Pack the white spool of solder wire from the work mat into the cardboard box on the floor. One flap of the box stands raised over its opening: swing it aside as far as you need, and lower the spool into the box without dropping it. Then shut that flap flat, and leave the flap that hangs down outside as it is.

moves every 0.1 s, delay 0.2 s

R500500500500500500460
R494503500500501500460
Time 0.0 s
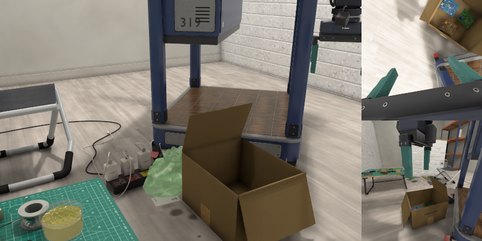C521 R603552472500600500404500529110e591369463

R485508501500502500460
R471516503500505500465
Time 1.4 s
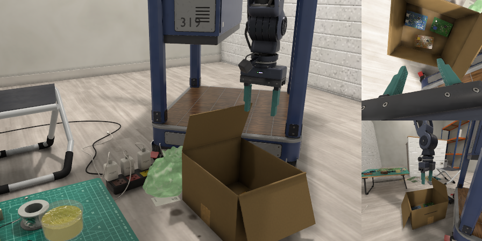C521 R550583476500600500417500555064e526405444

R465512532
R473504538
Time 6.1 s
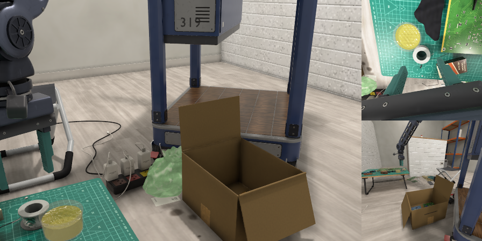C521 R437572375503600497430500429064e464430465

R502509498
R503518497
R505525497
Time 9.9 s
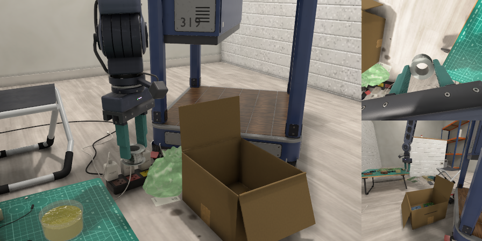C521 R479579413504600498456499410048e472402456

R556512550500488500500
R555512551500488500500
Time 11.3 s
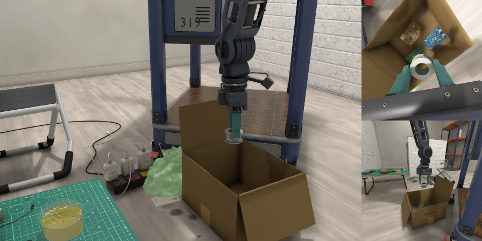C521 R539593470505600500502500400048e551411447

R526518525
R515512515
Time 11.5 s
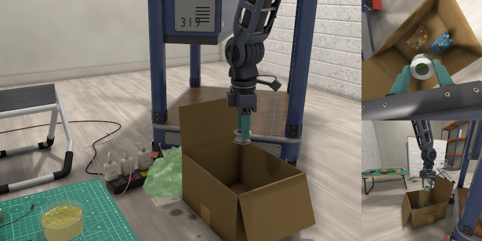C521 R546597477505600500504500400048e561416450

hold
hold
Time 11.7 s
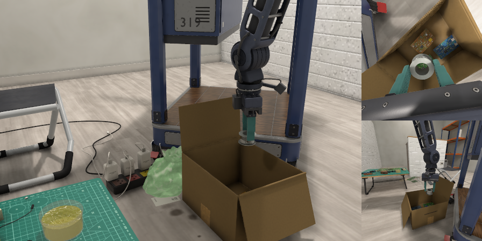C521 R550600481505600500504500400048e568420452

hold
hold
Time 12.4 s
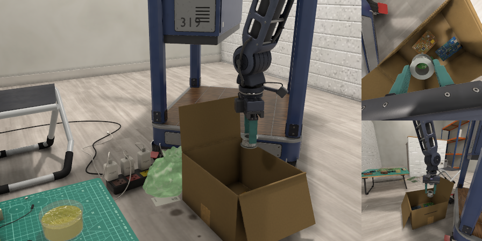C521 R551604482505600501504500400048e570425454

R501565501
R500566501499501500500
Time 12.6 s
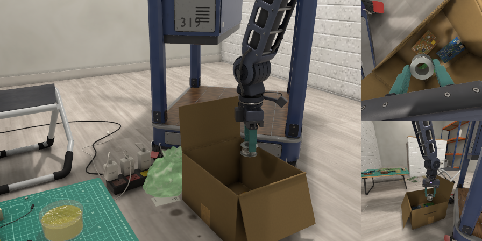C521 R552611482505600501502500400048e569432455

R500564501
R500556500
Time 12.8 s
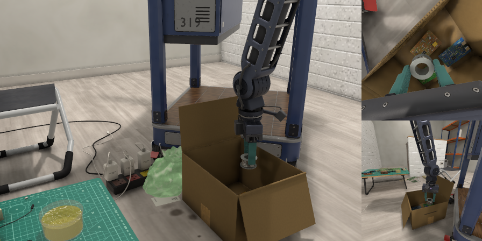C521 R552625482505600501501501400048e566446459

R500547500
R500535500
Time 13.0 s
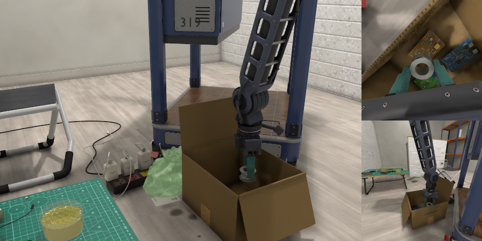C521 R552632482505600500501500400048e565451461

R500525501
R500519500
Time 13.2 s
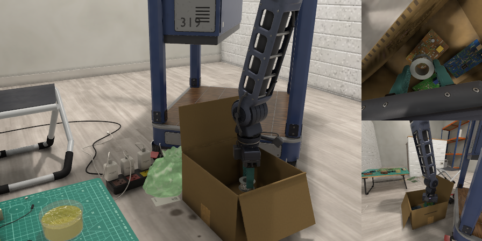C521 R552641482505600500501500400048e563459464

R500516500
hold
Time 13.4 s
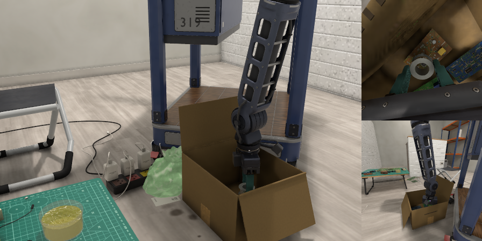C521 R552646482505600500501500400048e561463467

R500506500
hold
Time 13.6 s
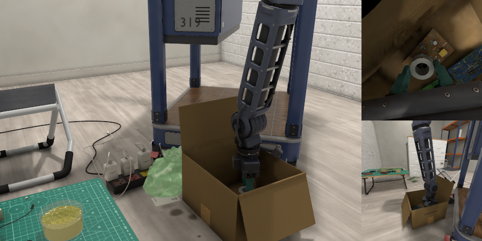C521 R552648482505600500501500400048e561466468

R500501500
hold
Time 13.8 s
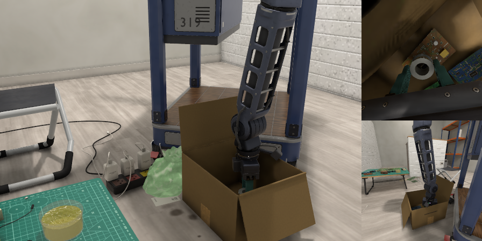C521 R552650482505600500501500400048e560467468

hold
R500501500500500500512
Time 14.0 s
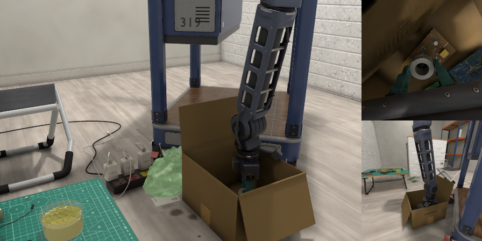C521 R552650482505600500501500400048e560467468

hold
hold
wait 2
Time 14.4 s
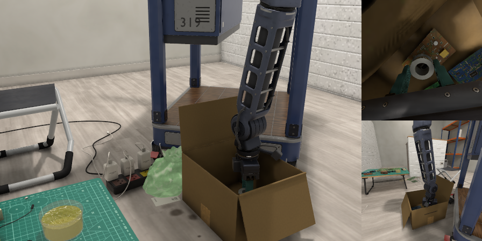C521 R552650482505600500501500400048e560467468

hold
R500493500
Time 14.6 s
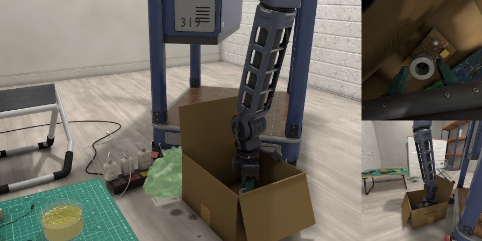C521 R552650482505600500501500400060e559467469

R500482500
R500466500e508469484
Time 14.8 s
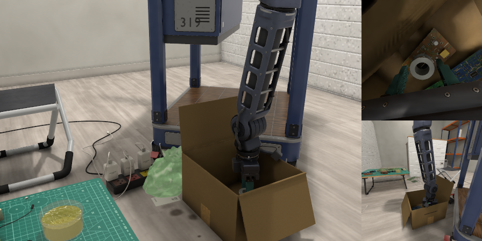C521 R552650482505600500501500400060e560467469

R500451500
R500439500
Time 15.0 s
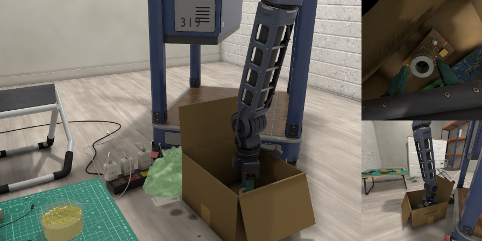C521 R552647482505600500501500400060e560466468

R499432501
R497428504500502500500
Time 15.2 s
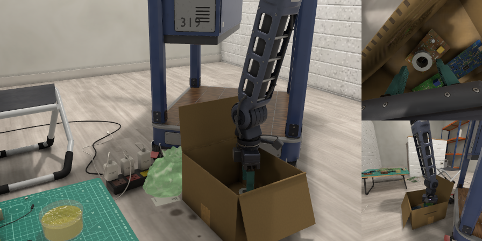C521 R552639482505600500501500400060e562459465

R494427508500505501500
R490428514501508501500
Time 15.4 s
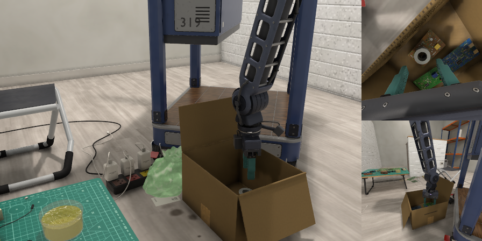C521 R552625482505600500500500400060e566445459

R487429518501511501500
R484430522501513501500
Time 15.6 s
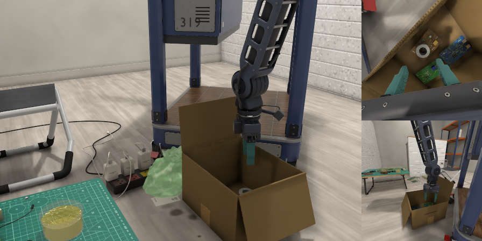C521 R551616483504600499498499400060e568439457

R483431524501514501500
R482433526501515502500
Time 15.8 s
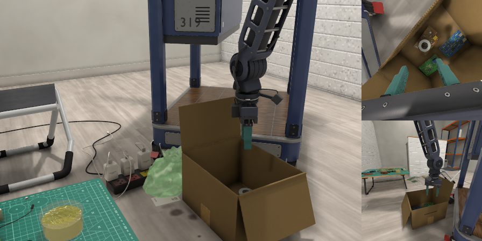C521 R549605486504600500492500400060e568430455

R480435529501515502500
R477445534501514502500e481462491
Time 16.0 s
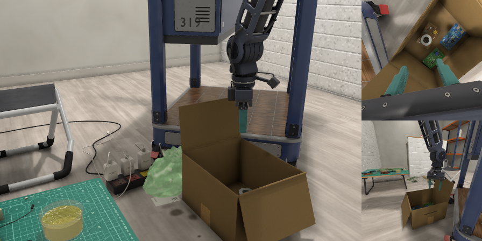C521 R546594490503600499484500401060e568420452

R473458541501512501500e477480492
R470474546500510501500e474500494
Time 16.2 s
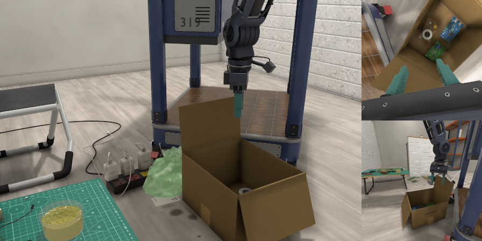C521 R543583495502600500476500403060e566412450

R468486550500509501500e475516496
R467495551500508501500e473527498
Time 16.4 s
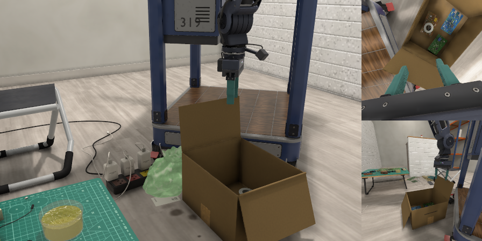C521 R538577501501600500469500405060e563407449

R468501551501508501500e472534499
R473510542501507500500e475537501
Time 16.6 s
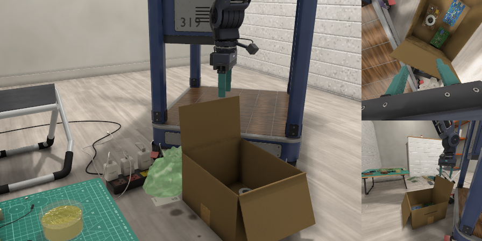C521 R533575509501600499465500406060e559409448

R482523528e483539504
R493531509500502500500e492534505
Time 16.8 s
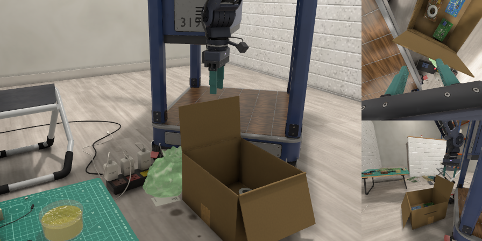C521 R527575517500600500461500408060e555414448

R504533492e500523505
R513527477
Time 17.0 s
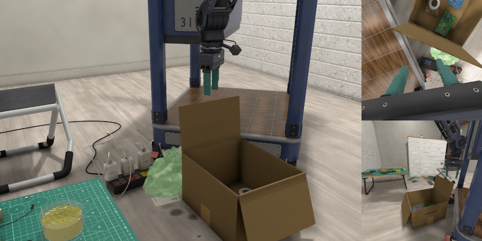C521 R525579521501600500458500409060e551420448

R520519464
R523514456
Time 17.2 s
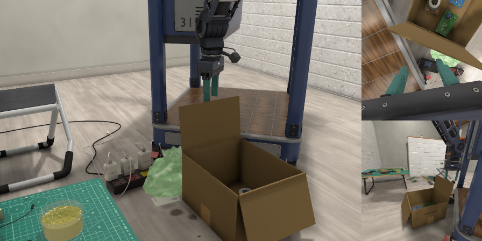C521 R525584520500600500458500409060e550425449

R525514453
R525519453
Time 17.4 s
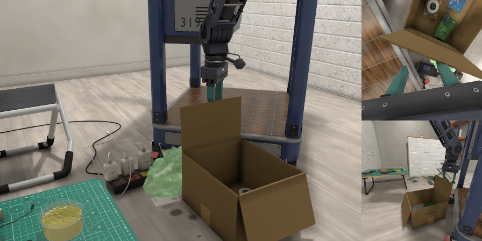C521 R530588512500600500458500409060e553423449

R524526456
R521531460
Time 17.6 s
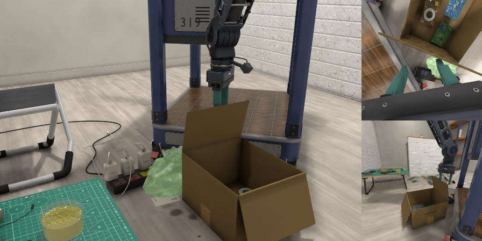C521 R534591504500600500458500409060e555421449

R518536466
R514538473
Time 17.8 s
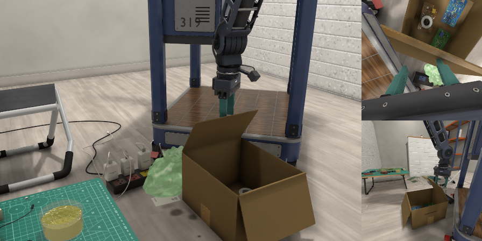C521 R537594499500600500458500409060e556422449

R511536480
R507532486
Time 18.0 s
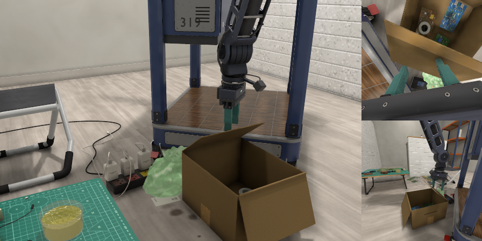C521 R540600494500600500458500409060e557424450

R505527491
R503524495
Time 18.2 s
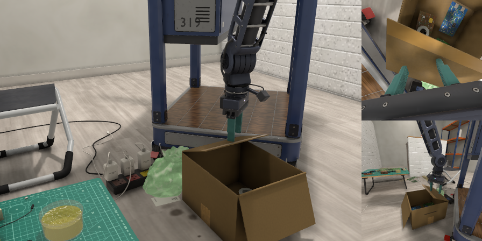C521 R541606491500600500458500409060e558428451

R502521497
R501517498
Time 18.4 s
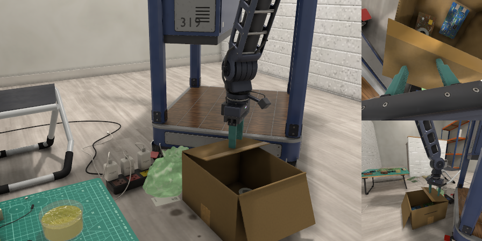C521 R542610489500600500458500409060e558432452

hold
hold
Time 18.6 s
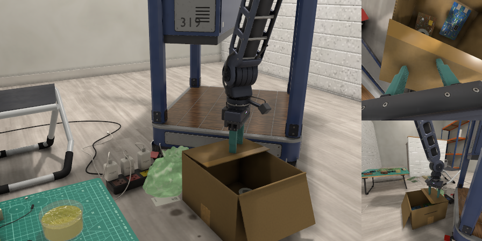C521 R542614489500600500458500409060e557435453

hold
hold
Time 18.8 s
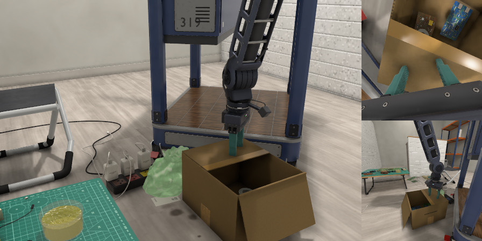C521 R542615489500600500458500409060e557437454

R501491499
R501478499
R500461500
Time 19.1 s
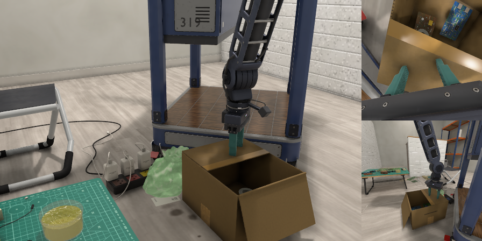C521 R542615489500600500458500409060e558437454

R500449500
R500444500
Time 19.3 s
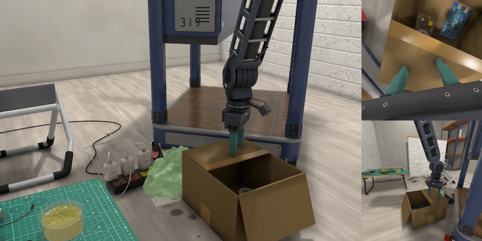C521 R543613489500600500458500409060e558435453

R500445500
R500453500
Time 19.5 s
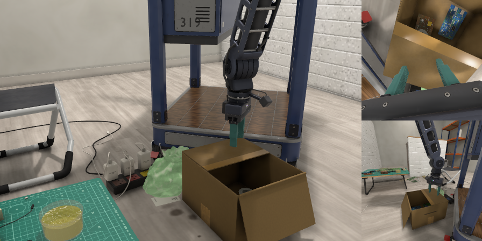C521 R542603489500600500458500409060e559424450

R500464501
R500478501
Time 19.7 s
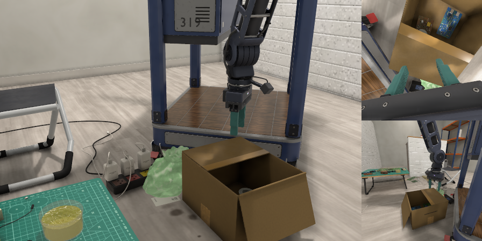C521 R543596489500600500458500409060e559420450

hold
hold
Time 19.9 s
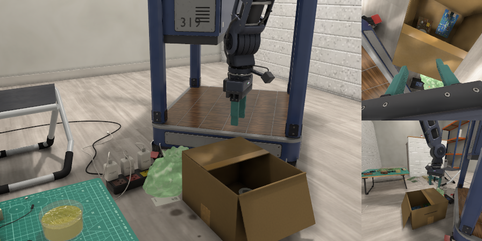C521 R543589489500600500458500409060e560413449

hold
R500499500
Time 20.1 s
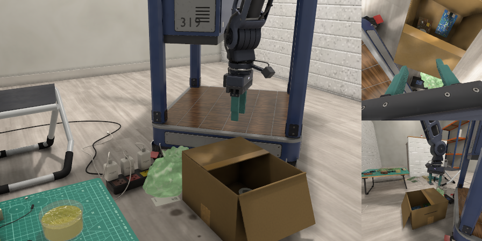C521 R543587489500600500458500409060e560411449

hold
hold
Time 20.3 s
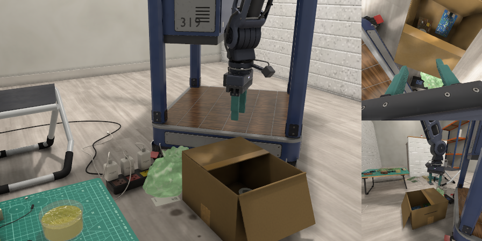C521 R543587489500600500458500409060e560411449

hold
hold
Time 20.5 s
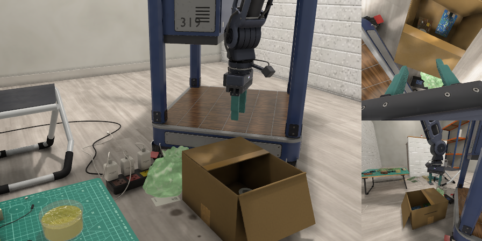C521 R543587489500600500458500409060e560411449

hold
hold
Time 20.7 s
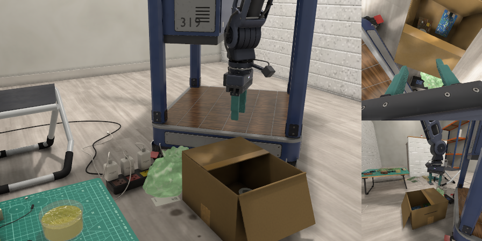C521 R543587489500600500458500409060e560411448

hold
hold
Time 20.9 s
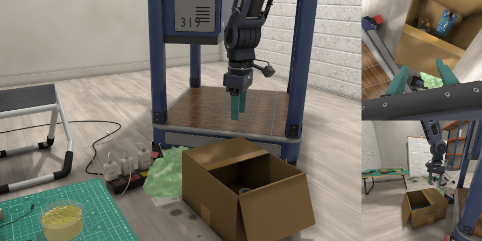C521 R543587489500600500458500409060e560411448

done
